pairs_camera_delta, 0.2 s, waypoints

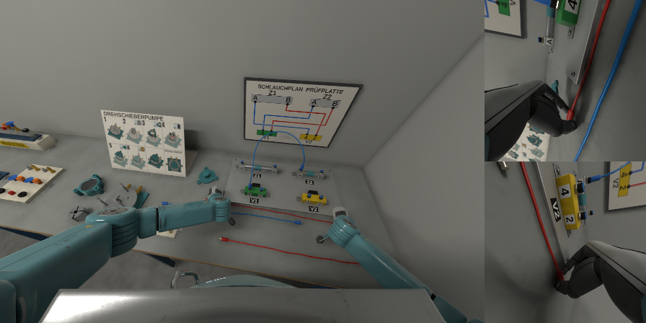R 427 260 669, 59 61 53, 16 -73 66, 6, tips 15 32 123, 16 62 124, 6 44 73. L -156 175 744, -60 43 67, -21 73 -66, 10, tips 15 -29 125, 15 -63 125, 6 -44 74. Base. Head 0 49. Camera 688, 0 -66 -75

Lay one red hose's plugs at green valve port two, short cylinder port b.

R: position x=+0 y=+2 z=+1 rotation rx=-0.3 ry=-0.1 rz=+0.1 grip=+6 thumb thumb_x=+0 thumb_y=-4 thumb_z=+1 index index_x=+0 index_y=+3 index_z=+1 middle middle_x=+0 middle_y=+0 middle_z=+1 | L: position x=+0 y=+2 z=+2 rotation rx=-0.4 ry=+0.1 rz=-0.1 grip=+1 thumb thumb_x=+0 thumb_y=+1 thumb_z=+0 index index_x=+0 index_y=-2 index_z=+1 middle middle_x=+0 middle_y=+0 middle_z=+0 | base forward=+0 left=+0 turn_left=+0.0 | head pan=-0.1 tilt=+0.0
